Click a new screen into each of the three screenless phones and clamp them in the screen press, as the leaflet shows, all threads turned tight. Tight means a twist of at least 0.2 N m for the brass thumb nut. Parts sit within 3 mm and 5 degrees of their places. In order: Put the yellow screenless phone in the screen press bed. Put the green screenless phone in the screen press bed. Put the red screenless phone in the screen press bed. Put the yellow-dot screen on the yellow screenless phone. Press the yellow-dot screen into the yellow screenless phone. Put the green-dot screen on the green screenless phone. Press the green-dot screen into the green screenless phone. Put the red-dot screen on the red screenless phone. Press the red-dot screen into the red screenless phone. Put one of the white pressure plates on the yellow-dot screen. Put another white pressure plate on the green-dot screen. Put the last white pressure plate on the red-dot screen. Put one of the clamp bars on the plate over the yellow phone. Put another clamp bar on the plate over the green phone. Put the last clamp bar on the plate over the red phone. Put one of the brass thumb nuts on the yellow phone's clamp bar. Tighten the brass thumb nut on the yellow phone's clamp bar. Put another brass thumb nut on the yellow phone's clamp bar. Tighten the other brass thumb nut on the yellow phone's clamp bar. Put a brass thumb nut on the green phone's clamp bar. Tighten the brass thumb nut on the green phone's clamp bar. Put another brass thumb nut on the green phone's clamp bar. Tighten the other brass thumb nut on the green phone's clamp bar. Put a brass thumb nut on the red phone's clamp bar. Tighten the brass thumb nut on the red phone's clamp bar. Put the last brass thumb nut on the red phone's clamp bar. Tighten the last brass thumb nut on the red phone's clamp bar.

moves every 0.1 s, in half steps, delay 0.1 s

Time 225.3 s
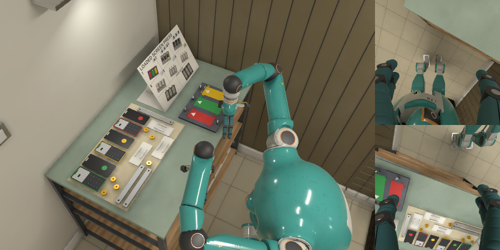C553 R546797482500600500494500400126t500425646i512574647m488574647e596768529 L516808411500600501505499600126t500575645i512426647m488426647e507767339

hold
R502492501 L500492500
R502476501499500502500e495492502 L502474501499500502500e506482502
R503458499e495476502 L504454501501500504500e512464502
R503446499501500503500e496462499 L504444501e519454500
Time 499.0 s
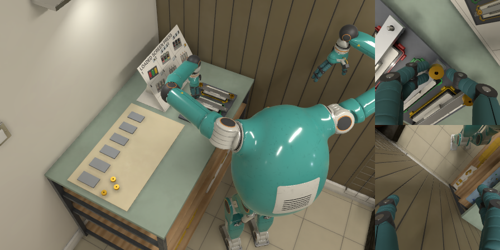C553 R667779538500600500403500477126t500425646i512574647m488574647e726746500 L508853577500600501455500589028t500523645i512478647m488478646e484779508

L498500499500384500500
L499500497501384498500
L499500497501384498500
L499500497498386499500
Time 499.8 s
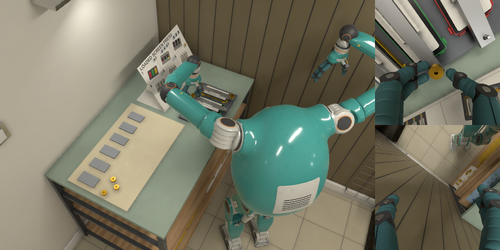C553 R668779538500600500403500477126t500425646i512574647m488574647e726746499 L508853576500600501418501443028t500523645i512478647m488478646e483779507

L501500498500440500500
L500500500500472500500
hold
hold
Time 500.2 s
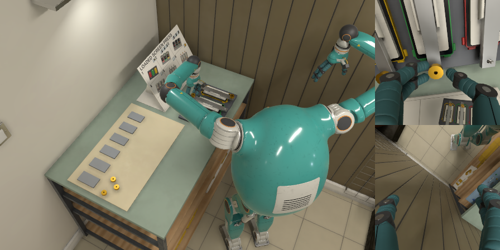C553 R667779538500600500403500477126t500425646i512574647m488574647e726746500 L508853576500600501436501423028t500523645i512478647m488478646e483779507

L500500500501506498500t500496500i500505499m500504500
L500500500500516500500i500506499
L500500500500540500500t500496500m500504500
L499500502500568500500t500496500i500499500m500504500
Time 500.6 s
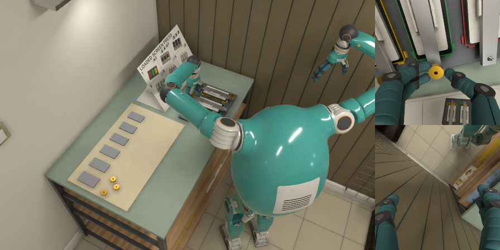C553 R668779538500600500403500477126t500425646i512574647m488574647e726746499 L508853576500600501425501434020t500519645i512482646m488482646e483779507

L497500501500592500500t500496500i500499500m500504500
L499500502500608500500t500498500m500499500
L500502500500614500500t500493497i500507498m500506498
L502502501501616503500t500485493i500514495m500513495
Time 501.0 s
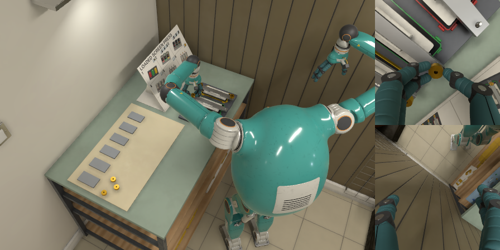C553 R667779538500600500403500477126t500425646i512574647m488574647e726746499 L508853577501600501400501503018t500517645i512482646m488483646e483779507

L502500501501616503500t500478489i500518493m500518492
L502500501500616500500t500479490m500517493
L502500501500616500500
L502498501502616501500t500479490
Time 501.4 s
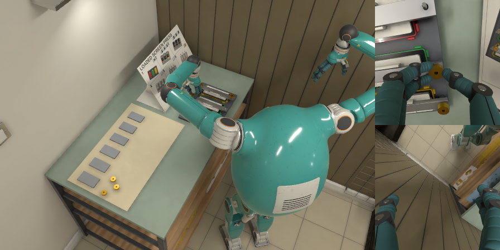C553 R667779538500600500403500477126t500425646i512574647m488574647e726746500 L508853577501600501438500578014t500516645i512485646m488485646e483780508

L502500501502616501500
L502500501502616501500
L503498499502614501500
L503500499502616501500e502492501
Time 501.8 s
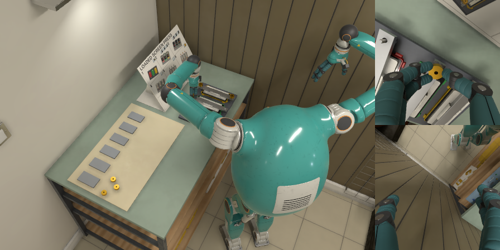C553 R667779538500600500403500477126t500425646i512574647m488574647e726746499 L509853577501600501520499598014t500516645i512485646m488485646e483780508

L503500499502614501500
L501498498502616501500
L501500498499616502500
L501500498499616502500
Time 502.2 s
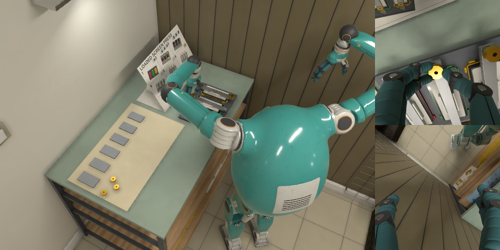C553 R667779538500600500403500477126t500425646i512574647m488574647e726746499 L509853577500600501587499549014t500516645i512485646m488485646e484779508

L501498498502616501500
L499500497503616499500
L499500497500616500500
L499498497499614502500
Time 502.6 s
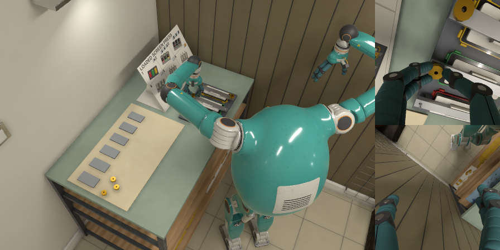C553 R667779538500600500403500477126t500425646i512574647m488574647e726746499 L509853576500600501593500464014t500516645i512484646m488485646e483779507

L499500497500614500500
L498500499500616500500
L498500499502614501500
L498500499502612501500
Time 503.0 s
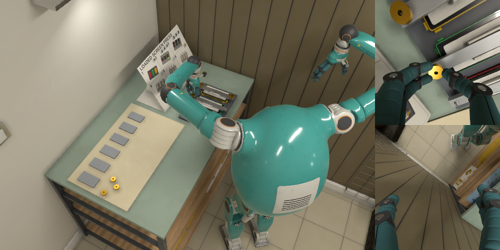C553 R667779538500600500403500477126t500425646i512574647m488574647e726746499 L509853576500600501534501406014t500516645i512484646m488485646e483780507

L498500499500598500500
L498498499500576500500
L500498500500544500500t500481491i500513495m500514494
Lt500486494i500510497m500511496
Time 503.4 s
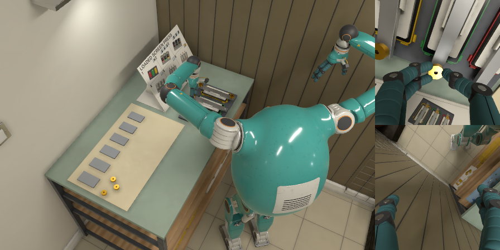C553 R667779538500600500403500477126t500425646i512574647m488574647e726746499 L508853576500600501479501402014t500516645i512484646m488485646e483780507

hold
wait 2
Lt500489495i500508497m500509497
L500500500500496500500t500496499i500503499m500503499
L500500500500488500500t500501500i500499500m500499500
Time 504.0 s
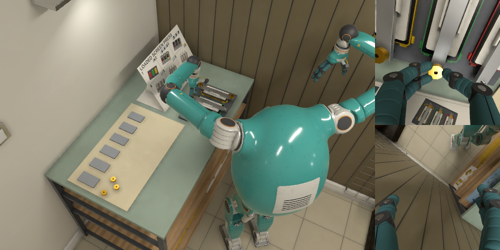C553 R667779538500600500403500477126t500425646i512574647m488574647e726746499 L508853576500600501478501402015t500516645i512484646m488484646e483780507

L503500499500462500500t500502500i500498500m500498500
L503500499500434500500t500503500i500496500m500497500
L502500501498408499500t500503500m500497500
L500500500498392499500i500497500e501494503
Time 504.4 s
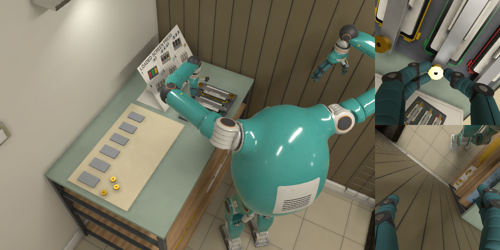C553 R668779538500600500403500477126t500425646i512574647m488574647e726746499 L509853576500600501514501401021t500519645i512481646m488481646e483780507

L502500501500386500500
L502500501500386500500t500501500
L501500503501384498500t500502500m500499500
L501500503498384499500i500499500
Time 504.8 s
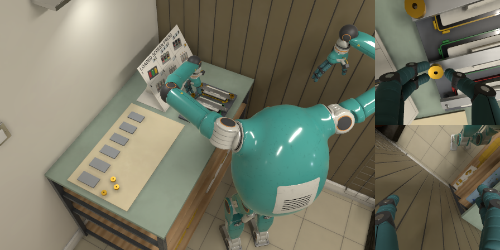C553 R668779538500600500403500477126t500425646i512574647m488574647e726746499 L509853576500600501584500445025t500521645i512479646m488479646e483779507

L499500502498384499500
L501500503500384500500
L499500502500384500500
L499500502500384500500
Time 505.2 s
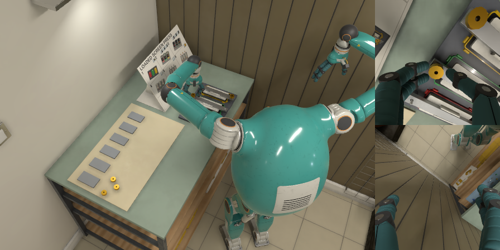C553 R667779538500600500403500477126t500425646i512574647m488574647e726746499 L509853577500600501596499529027t500522645i512478646m488478646e484780508

L497500501500384500500
L497500501500386500500t500501500e499494502
L497500501499386497500
L499500502499384497500
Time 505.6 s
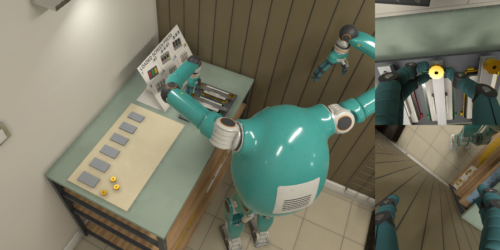C553 R667779538500600500403500477126t500425646i512574647m488574647e726746500 L509853577500600501540499592028t500523645i512478646m488478646e484779508

L497498501500384500500
L498500499500386500500
L499500497498386499500
L499500497498386499500
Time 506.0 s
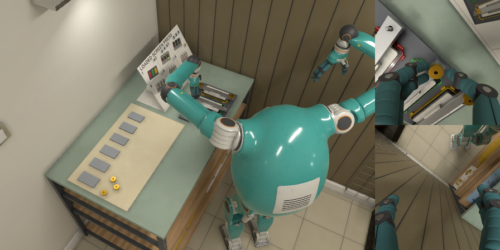C553 R668779538500600500403500477126t500425646i512574647m488574647e726746499 L508853577500600501456499590028t500523645i512478646m488478646e483780508

L498500499498384499500
L498500499500384500500
L499500497500384500500
L499500497500384500500
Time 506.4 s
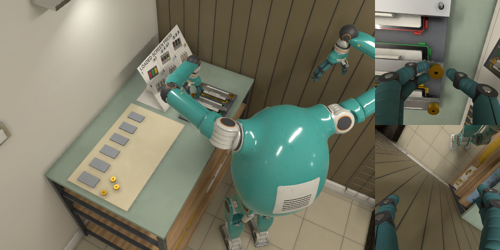C553 R668779538500600500403500477126t500425646i512574647m488574647e726746500 L508853577500600501403500524028t500523645i512478646m488478646e483780507

L501500498499384497500e498494499
L501500498499388497500
L501500498500404500500
L501500498500426500500
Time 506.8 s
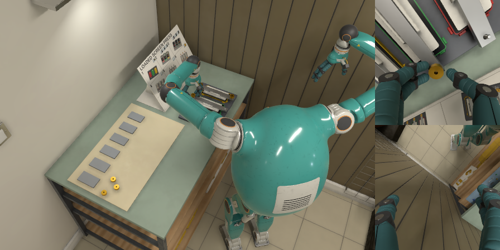C553 R667779538500600500403500477126t500425646i512574647m488574647e726746500 L508853576501600501418501443028t500523645i512478646m488478646e483779507

L501500498500456500500
hold
hold
hold
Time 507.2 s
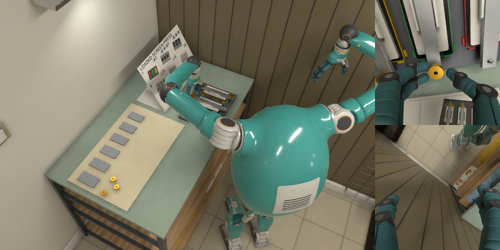C553 R667779538500600500403500477126t500425646i512574647m488574647e726746500 L508853576500600501436501423028t500523645i512478646m488478646e482779507

L500500500500506500500t500496500i500504500m500505500
L499500502500516500500
L499500502500540500500t500496500i500504500
L500500500500568500500t500496500i500504500m500505500
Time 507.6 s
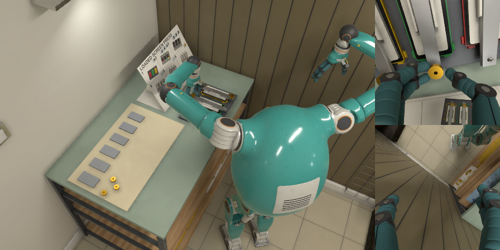C553 R668779538500600500403500477126t500425646i512574647m488574647e726746500 L508853576500600501429501430022t500520645i512481646m488482646e483779507

L500500500500592500500t500496500i500505500m500500501
L499500502500608500500t500496500m500499500
L499502502500614500500t500496499i500503499m500505499
L499502502502614501500t500488495i500509496m500512495
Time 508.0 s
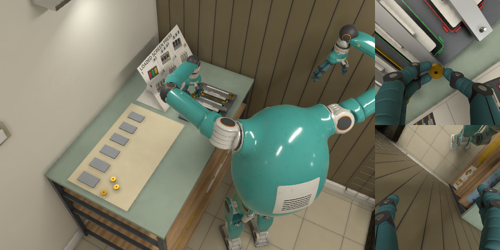C553 R668779538500600500403500477126t500425646i512574647m488574647e726746500 L508853577501600501400501493018t500517646i512483647m488482647e483779508

L502500501501616503500t500480490i500516493m500518492
L500500500501616503500t500479489i500517493m500518492
L502500501500616500500t500478490m500518493
L502500501500614500500t500479490
